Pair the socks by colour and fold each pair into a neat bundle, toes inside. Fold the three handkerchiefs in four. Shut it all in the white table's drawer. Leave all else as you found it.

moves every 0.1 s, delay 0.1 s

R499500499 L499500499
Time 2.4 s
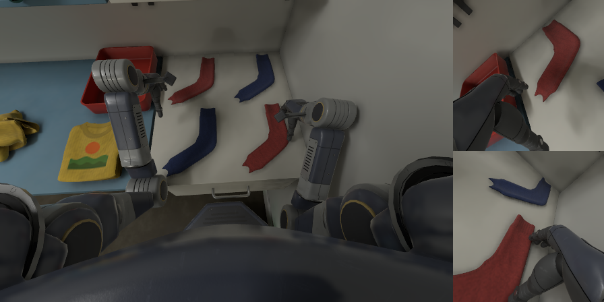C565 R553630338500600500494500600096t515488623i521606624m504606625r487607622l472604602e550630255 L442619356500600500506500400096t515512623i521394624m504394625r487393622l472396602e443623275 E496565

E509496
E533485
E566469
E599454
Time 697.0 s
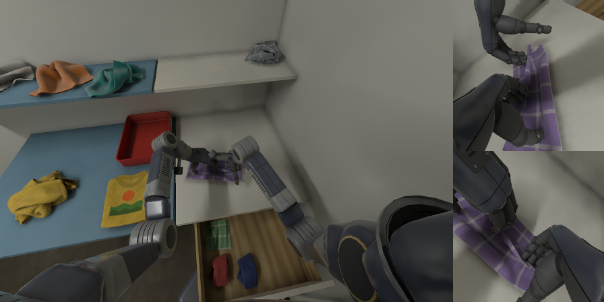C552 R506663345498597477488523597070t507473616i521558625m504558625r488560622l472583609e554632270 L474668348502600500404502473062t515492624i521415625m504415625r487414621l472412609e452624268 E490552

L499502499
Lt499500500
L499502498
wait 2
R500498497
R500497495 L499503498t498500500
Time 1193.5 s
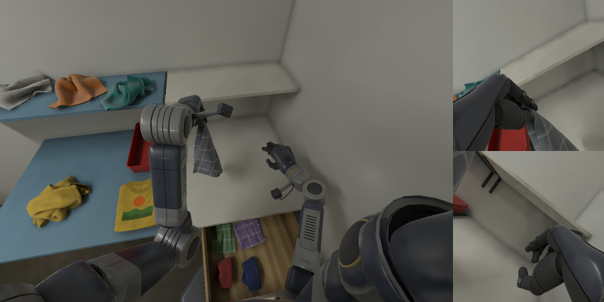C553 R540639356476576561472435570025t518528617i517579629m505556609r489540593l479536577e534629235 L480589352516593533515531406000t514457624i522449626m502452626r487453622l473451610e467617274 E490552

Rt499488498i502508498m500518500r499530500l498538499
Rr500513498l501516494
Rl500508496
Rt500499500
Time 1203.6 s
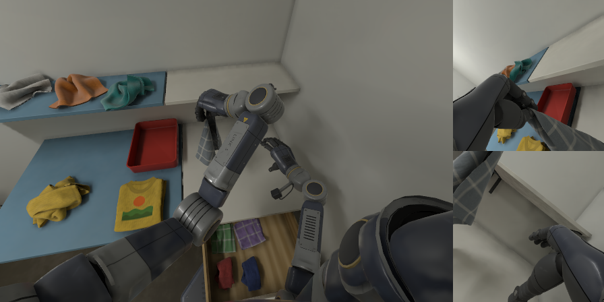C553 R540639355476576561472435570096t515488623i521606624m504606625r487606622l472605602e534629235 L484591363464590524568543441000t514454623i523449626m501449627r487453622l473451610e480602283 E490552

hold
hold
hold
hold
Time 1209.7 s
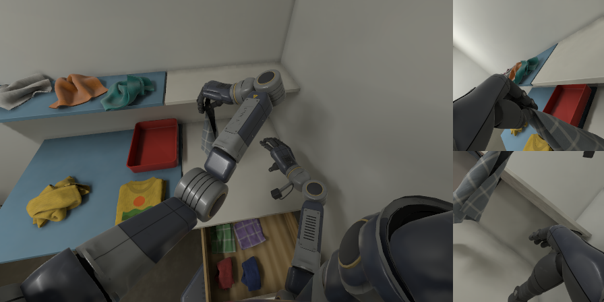C553 R540639355476576561472435570096t515488623i521606624m504606625r487606622l472604602e534629235 L482591373453587513574547452000t514454623i523448626m503448628r487453622l473451610e484587291 E490552

hold
hold
hold
hold
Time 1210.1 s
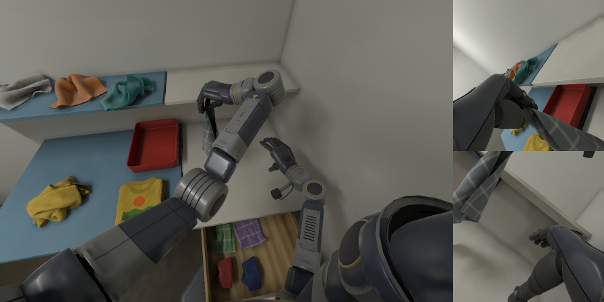C553 R540639355476576561472435570096t515488623i521606624m504606625r487606622l472605602e534629235 L482591373453587513574547452000t514454623i523448626m503448628r487453622l473451610e484587291 E490552

hold
hold
hold
hold
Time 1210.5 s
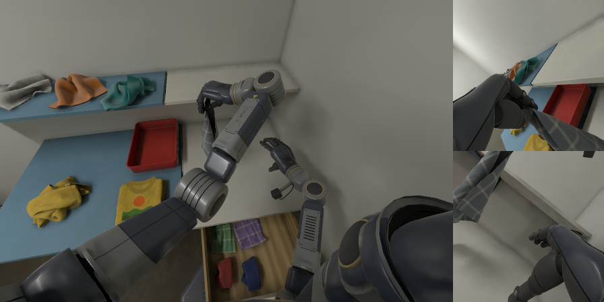C553 R540639355476576561472435570096t515488623i521606624m504606625r487606622l472604602e534629235 L482591373453587513574547452000t514454623i523448626m503448628r487453622l473451610e484587291 E490552

R499500499
R497500500500501502500
R493500502499503505500
R489500504499504508500
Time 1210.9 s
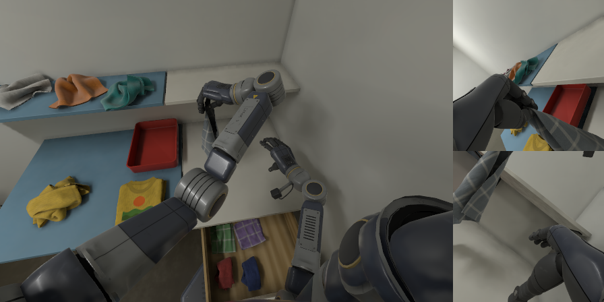C553 R539639356476575561473434571096t515488623i521606624m504606625r487606622l472604602e534629235 L482591373453587513574547452000t514454623i523448626m503448628r487453622l473451610e484587291 E490552

R485499506498505511500
R482499507498506514500e510501500
R479500507498507518500e514501499
R476500506497508521500e514502499
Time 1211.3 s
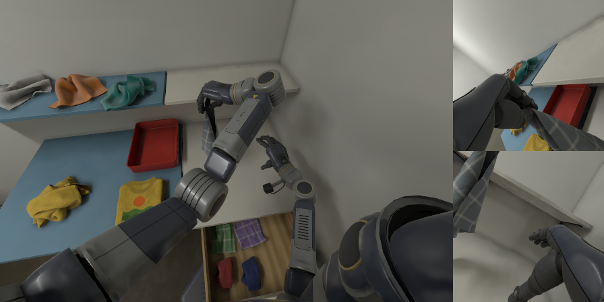C553 R533639359468572561490433574096t515488623i521606624m504606625r487606622l472604602e536628234 L482591373453587513574547452000t514454623i523448626m503448628r487453622l473451610e484587291 E490552

R474500505497509522500e514502499
R473501503497509524500e514501500
R473502500497509525500e515501501
R474502498497510526500e516501502
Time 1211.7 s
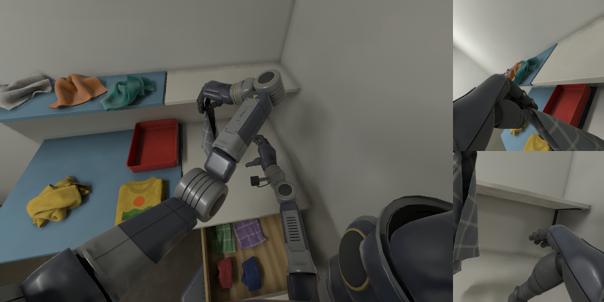C553 R522639362452561563522439576096t515488623i521606624m504606625r487606622l472604602e541628232 L482591373453587513574547452000t514454623i523448626m503448628r487453622l473451610e484587291 E490552

R475502495498510527500e516501503
R477501492499509527500e515501504
R480503489498509526500e515501505
R482503486499509525500e514501506
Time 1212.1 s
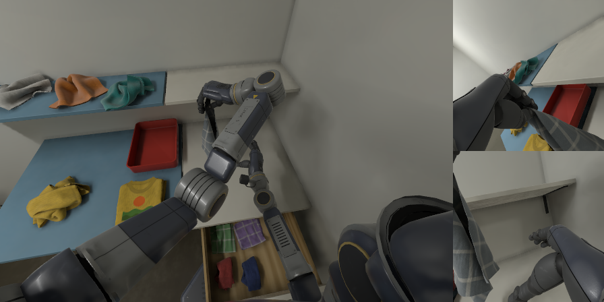C553 R510639360441541569555458572096t515488623i521606624m504606625r487606622l472604602e549628231 L482591373453587513574547452000t514454623i523448626m503448628r487453622l473451610e484587291 E490552

R485502485500508523500e513501506
R488502484501507521500e511501507
R491502484502506519500e510501507
R493501484502505517500e508501506
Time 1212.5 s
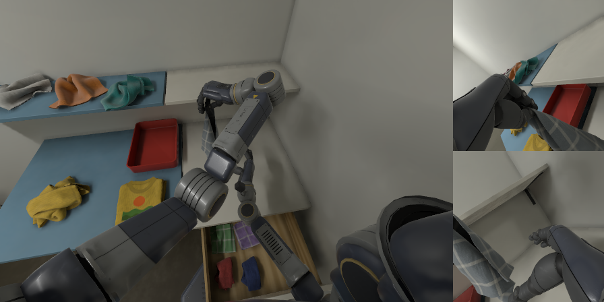C553 R504640355438522576573479565096t515488623i521606624m504606625r487606622l472604602e555628233 L482591373453587513574547452000t514454623i523448626m503448628r487453622l473451610e484587291 E490552

R495500486502504514500e506500506
R497500488502503511500e505500505
R498500490501503508500e503501504
R498500493501502505500e501501503
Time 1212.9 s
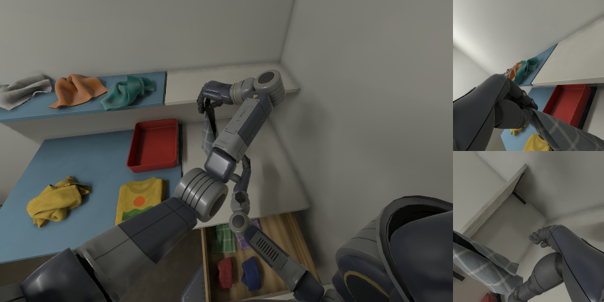C553 R502640349441505581580496559096t515488623i521606624m504606625r487606622l472604602e559628235 L482591373453587513574547452000t514454623i523448626m503448628r487453622l473451610e484587291 E490552

hold
hold
hold
R497500499t500505501i500491501m500494500r500495500l501497502
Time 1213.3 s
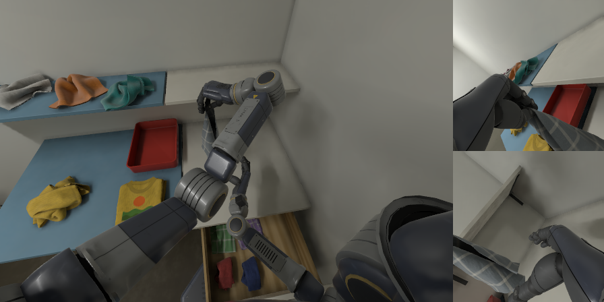C553 R501639347443500582582500557096t515488623i521606624m504606625r487606622l472604602e559628235 L482591373453587513574547452000t514454623i523448626m503448628r487453622l473451610e484587291 E490552

R495500500t500511501i500484501m500487500r500488500l501491505
R493500501500501500500t500511501i500485501m500487500r500488500
R491500501500502500500t500513500i500488500m500488500r500488500l500492504
R491500502t500512500i500488500m500488500r500488500l500491503
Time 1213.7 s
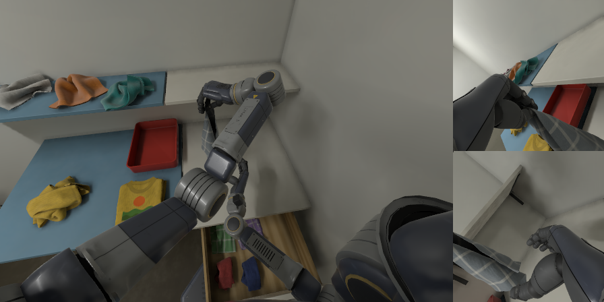C553 R499640348444500583583500556078t515499624i521590625m504593625r487595622l472596606e558629237 L482591373453587513574547452000t514454623i523448626m503448628r487453622l473451610e484587291 E490552

R491499503500501499500t500512500i500488500m500488500r500488500l500491502
R491500503500502499500t500512500i500488500m500488500r500488500l500489501
R491500504500502500500t500511500i500495500m500489500r500489500l500487500
R493500505500502500500t500509500i500496500m500495500r500495500l500495500
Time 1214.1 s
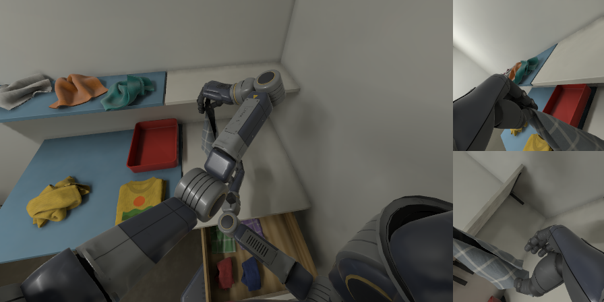C553 R496640350446500584584500554049t515514624i521576625m504579625r487580622l472583609e556630241 L482591373453587513574547452000t514454623i523448626m503448628r487453622l473451610e484587291 E490552

R494500505t500502500m500496500r500496500l500495500
R495499505500501500500t500502500r500498500
R495500506500501500500t500506499i500495499m500497500l500497500
R495500507500501500500t500502500i500499500m500499500
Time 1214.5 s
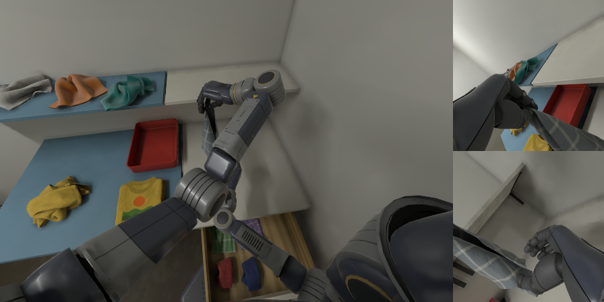C553 R494640353448500585585500552039t515519624i521573625m504573625r487574622l472577609e554631245 L483591373453587513574547452000t514454623i523448626m503448628r487453622l473451610e484587291 E490552

R495499508500502500500i500501500
R496500508
R496500508500501500500
R497500507
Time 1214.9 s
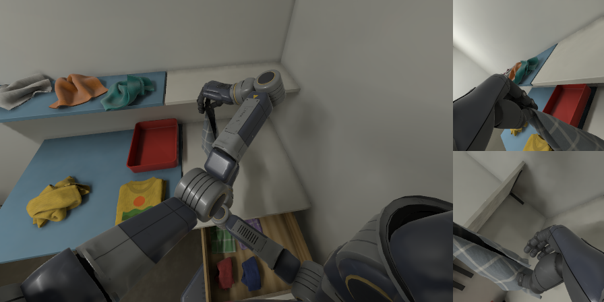C553 R492640357449500586586500551037t515521624i521573625m504573625r487574622l472576609e551632249 L482591373453587513574547452000t514454623i523448626m503448628r487453622l473451610e484587291 E490552

R497499507
R497499508
R497500508
R498500507
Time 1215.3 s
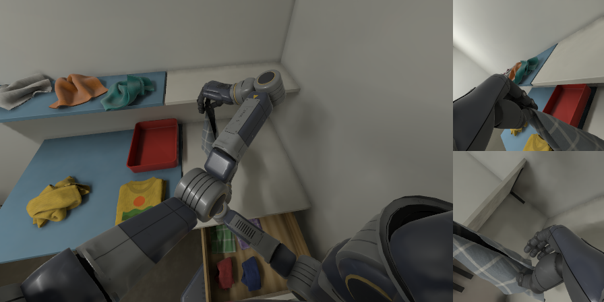C553 R491639360450500586586500550037t515521624i521573625m504573625r487574622l472576609e549632252 L483591373453587513574547452000t514454623i523448626m503448628r487453622l473451610e484587291 E490552

R498499506
R498500505
R498500503
hold
